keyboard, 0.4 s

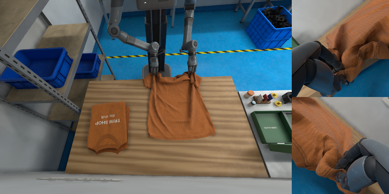R 16 934 752, -1 95 -31, -5 -31 -95, 0, tips 17 46 120, 25 59 125, 6 58 125, -13 51 121. L 307 932 743, -1 95 -31, -2 31 95, 0, tips 18 -46 120, 25 -60 125, 6 -59 125, -13 -51 121. Base. Camera 957, -7 87 48, 100 8 0

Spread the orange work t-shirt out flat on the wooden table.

R> z8 thumb -6 -44 20 index 2 30 11 middle 0 19 6 ring -1 15 0 L> z9 thumb -5 44 20 index 2 -30 11 middle 0 -20 6 ring -1 -15 1
